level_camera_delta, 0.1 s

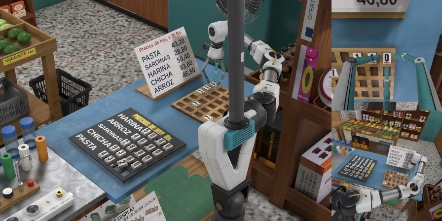R 259 1337 2196, 0 100 0, 96 0 26, 41, tips 0 -27 199, 24 14 200, -23 13 199. Base. Camera 1383, 0 57 82, 100 -1 0

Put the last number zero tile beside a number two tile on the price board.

R501512500500501500501t500499501i500501500m499500499 B500500500
